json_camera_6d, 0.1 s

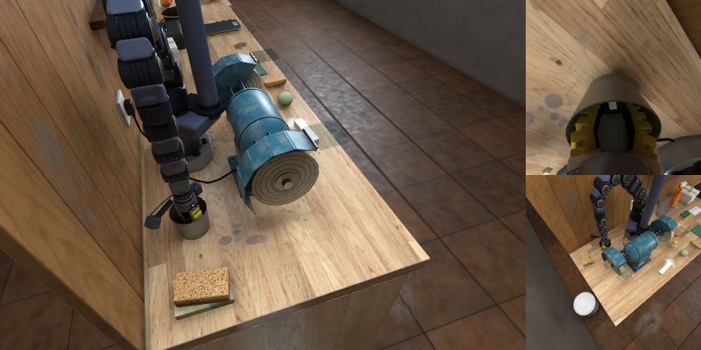R -177 109 765, 3 68 73, -79 -43 43, 24. Camera 630, -7 -71 -70
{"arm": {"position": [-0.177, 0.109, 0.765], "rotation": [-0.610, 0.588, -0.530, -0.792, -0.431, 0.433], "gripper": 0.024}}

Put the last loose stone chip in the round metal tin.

{"arm": {"position": [-0.179, 0.090, 0.746], "rotation": [-0.610, 0.588, -0.531, -0.792, -0.431, 0.433], "gripper": 0.023}}
